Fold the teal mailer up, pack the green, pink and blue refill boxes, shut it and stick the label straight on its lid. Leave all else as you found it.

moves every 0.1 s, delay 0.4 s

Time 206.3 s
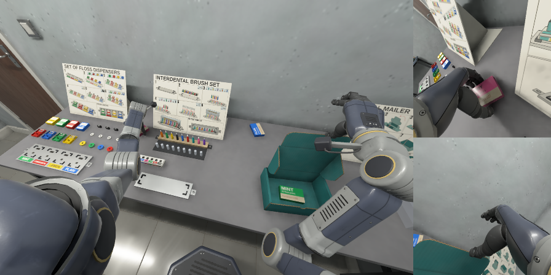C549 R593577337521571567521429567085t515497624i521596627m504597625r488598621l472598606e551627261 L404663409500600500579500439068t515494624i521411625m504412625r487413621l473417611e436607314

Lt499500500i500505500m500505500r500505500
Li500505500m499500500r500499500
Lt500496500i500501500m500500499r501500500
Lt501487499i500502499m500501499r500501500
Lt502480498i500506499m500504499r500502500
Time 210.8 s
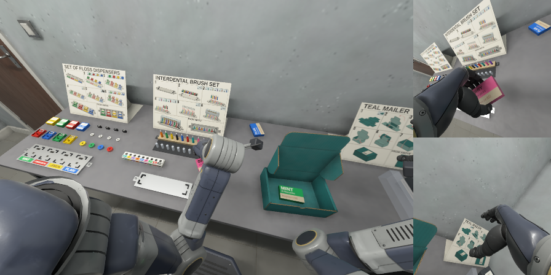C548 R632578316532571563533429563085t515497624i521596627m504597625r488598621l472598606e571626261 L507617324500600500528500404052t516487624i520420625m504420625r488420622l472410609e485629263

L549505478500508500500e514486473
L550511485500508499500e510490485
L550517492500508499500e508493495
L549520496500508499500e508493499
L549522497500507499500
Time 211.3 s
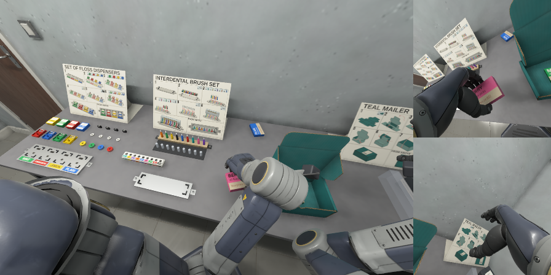C548 R632578316532571563533429563085t515497624i521596627m504597625r488598621l472598606e571626261 L532615307499600500513500401052t516487624i520420625m504420625r488420622l472410609e497622247

L549522497500507499500
L548521498500507499500
L547521500500507499500
L544521505500506499500
L536520514500504498500
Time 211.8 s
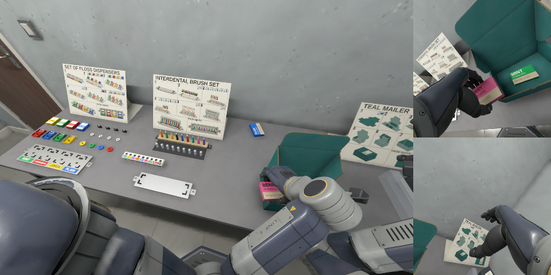C548 R632578316532571563533429563085t515497624i521596627m504597625r488598621l472598606e571626261 L560625303499600500498500400052t516487624i520420625m504420625r488420622l472410609e502617242

L527518523500502498500t499482498i501509499r500503499
L520517528
L516515527
L508508518
hold
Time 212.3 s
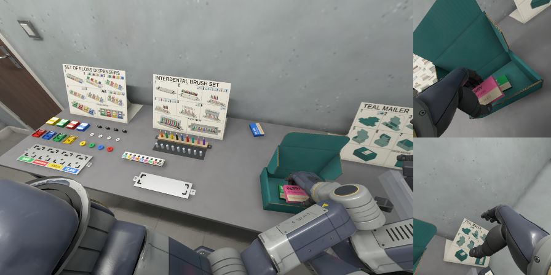C548 R632578316532571563533429563085t515497624i521596627m504597625r488598621l472598606e571626261 L583637306499600500488499401052t516487624i520420625m504420625r488420622l472410609e510609248

L498499501
hold
hold
hold
L498500501
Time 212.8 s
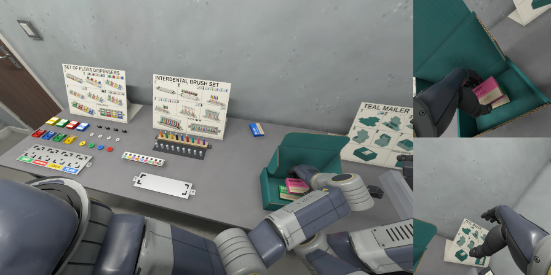C548 R632578316532571563533429563085t515497624i521596627m504597625r488598621l472598606e571626261 L590642315500600500487500401052t515487624i521420625m504420625r488420621l472410609e515604256

R498498500 L497500501
hold
L498499500
hold
hold
L499513499
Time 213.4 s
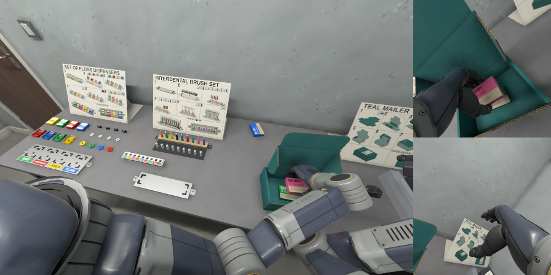C548 R632578316532571563533429563085t515497624i521596627m504597625r488598621l472598606e571626261 L589642315500600500488500401052t515487624i521420625m504420625r488420621l472410609e515605256

L498526499t501482498
L497530499
L498526498
L498519498
L499511499
L499504500
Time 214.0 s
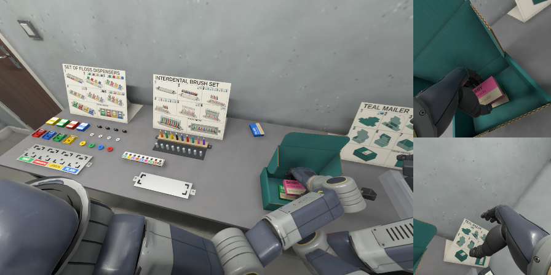C548 R632578316532571563533429563085t515497624i521596627m504597625r488598621l472598606e571626261 L589648315500600500487500401052t515487624i521420625m504420625r488420621l472410609e513606257

hold
hold
L499500499
hold
Lt500491499i500504500m500503500r500501500
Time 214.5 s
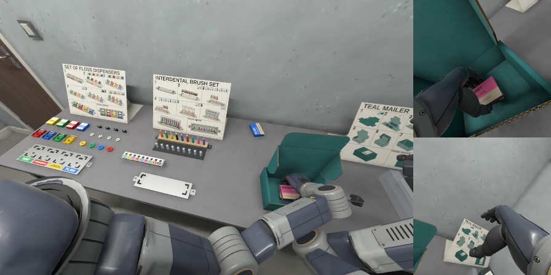C548 R632578316532571563533429563085t515497624i521596627m504597625r488598621l472598606e571626261 L589658315500600500488500401052t516487624i521420625m504420625r488421621l472410609e512608258

L499499499t500501500i500501500m500501500r500501500
Lt500502500i500498500m500498500r500498500l500499499
Lt500502500i500497500m500497500r500497500l500497499
Lt500503500i500496500m500496500r500495500l500496498
Lt500507500i500493500m500492500r500491500l500493497
Lt500513500i500486500m500486500r500486500l500490496
Lt499511500r500488500l500492497
Lr500492500l499493497
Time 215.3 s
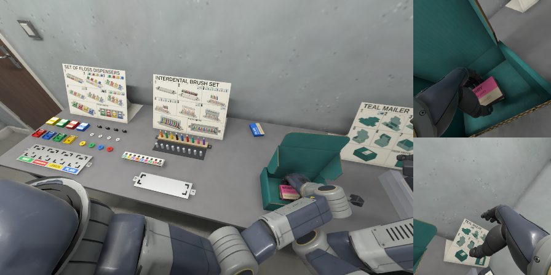C548 R632578316532571563533429563085t515497624i521596627m504597625r488598621l472598606e571626261 L589658315500600500488500401057t516490624i521418625m504418625r488419621l473410609e512608258

Ll499498499
Ll500501501
Ll500502501
hold
L499498500
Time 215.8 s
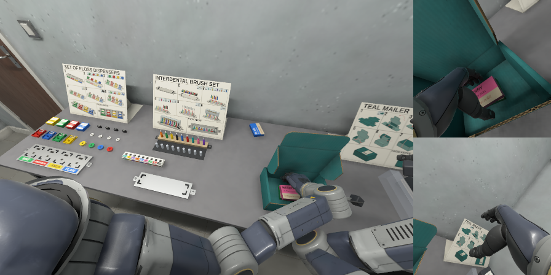C548 R632578316532571563533429563085t515497624i521596627m504597625r488598621l472598606e571626261 L589658315500600500488500401085t515503624i522403625m504404625r487403621l473401605e512608258

L499491500
L499478499
L498469497
L496465495
L490466487
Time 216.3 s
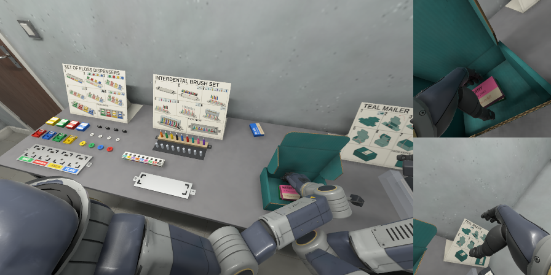C548 R632578316532571563533429563085t515497624i521596627m504597625r488598621l472598606e571626261 L589657315500600500488500401086t515504624i522403625m504403625r487402621l472403606e512608258

L481468474e493507478
L472468468502501501500e487513474
L465463471503501500500e484514477
L462458478504501499500
L460454486506501499500
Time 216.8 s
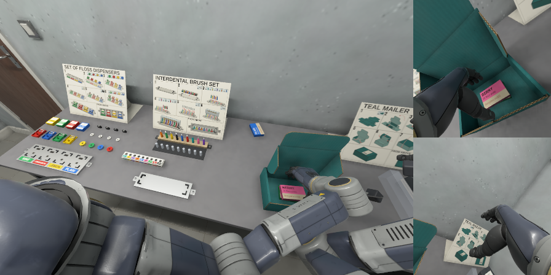C548 R632578316532571563533429563085t515497624i521596627m504597625r488598621l472598606e571626261 L585639309500600500487500401086t515504624i522403625m504403625r487402621l472403606e511609251

L459452490507501500500
L459452490507501500500
L458453494507501499500
L456455502508502499500e499501498
L454463514509502499500
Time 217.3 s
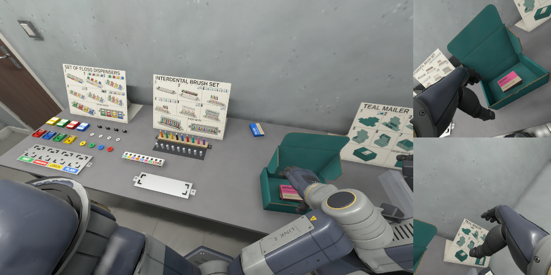C548 R632578316532571563533429563085t515497624i521596627m504597625r488598621l472598606e571626261 L567618299503600508485509401086t515504624i522403625m504403625r487402621l472403606e504615243

L454473528510502499500
L455481538511502499500
L456486543511502498500
L457488545510502498500
L458489545510502498500e493508519
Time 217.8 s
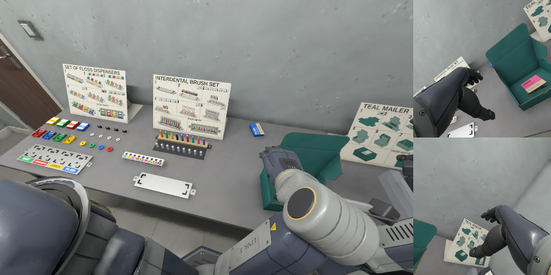C548 R632578316532571563533429563085t515497624i521596627m504597625r488598621l472598606e571626261 L542594304507597525482526405086t515504624i522403625m504403625r487402621l472403606e501618245

L458489545511501498500e492507519
L458489544511501498500e492506523
L458489544511502497500e492505526
L458490545511502497500e493503527
L458490545511502498500
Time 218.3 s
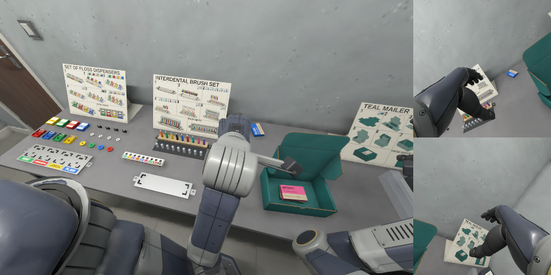C548 R632578316532571563533429563085t515497624i521596627m504597625r488598621l472598606e571626261 L521587327511590541480543412086t515504624i522403625m504403625r487402621l472403606e498622253

L458489545511502498500
L458489544511502497500
L458490544511502497500
L467492534509502497500
L484496515
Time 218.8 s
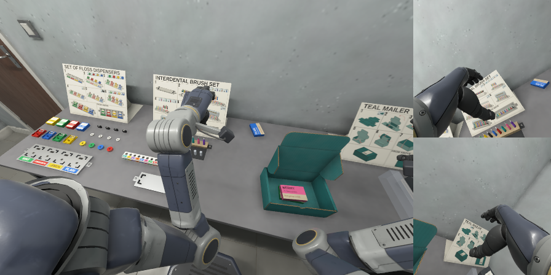C548 R632578316532571563533429563085t515497624i521596627m504597625r488598621l472598606e571626261 L497580356517579559478562424086t515504624i521403625m504403625r487402621l472403606e494623272

L497498502
hold
hold
hold
hold
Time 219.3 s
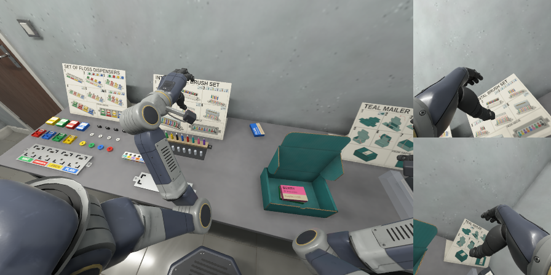C549 R632577316532571563532429563085t515497624i521596627m504597625r488598621l472598606e572626261 L484577370521571567479571433086t515504624i521403625m504403625r487402621l472403606e490622283

L501501498
Le503499497
hold
L499499499
hold
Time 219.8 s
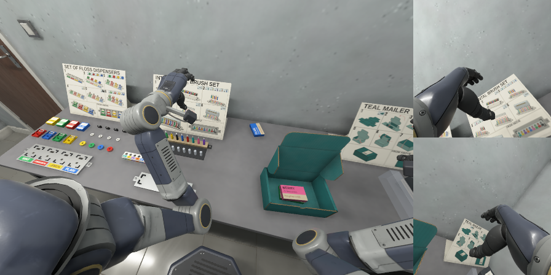C548 R632578316532571563533429563085t515497624i521596627m504597625r488598621l472598606e571626261 L484577370521571568479571433086t515504624i521403625m504403625r487402621l472403606e490622283

B500500499
B504499491
B510497477
B516494461
B522492448
B526491438
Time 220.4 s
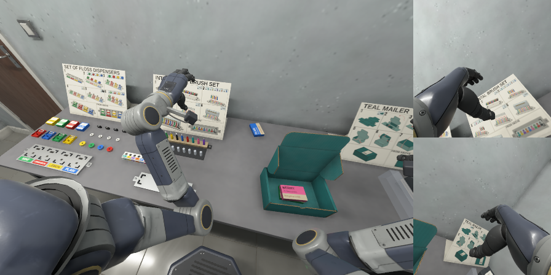C548 R632577316532571563532429563085t515497624i521596627m504597625r488598621l472598606e571626261 L484577370521571568479571433086t515504624i521403625m504403625r487402621l472403606e491622282

B527490433
B527490433
B526491437
B522492446
B517494458
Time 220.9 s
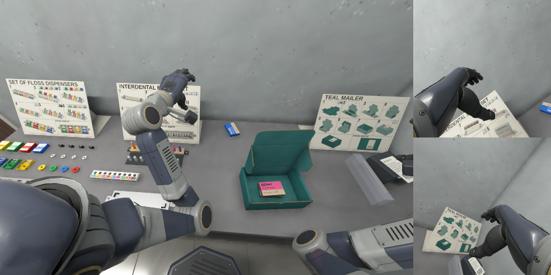C549 R632578316532571563533430563085t515497624i521596627m504597625r488598621l472598606e569626261 L484578370521571567479571432086t515504624i521403625m504403625r487402621l472403606e488622280

B511496473
B505499488
hold
hold
hold
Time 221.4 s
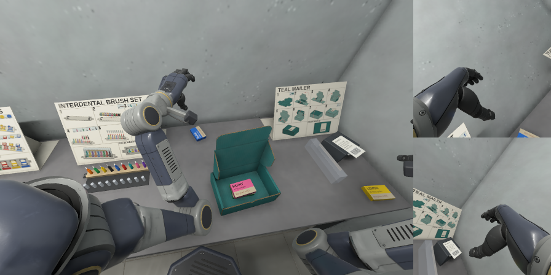C549 R632578316532571563533430563085t515497624i521596627m504597625r488598621l472598606e570626260 L484577370521571567479571433086t515504624i521403625m504403625r487402621l472403606e489622281

hold
hold
hold
hold
hold
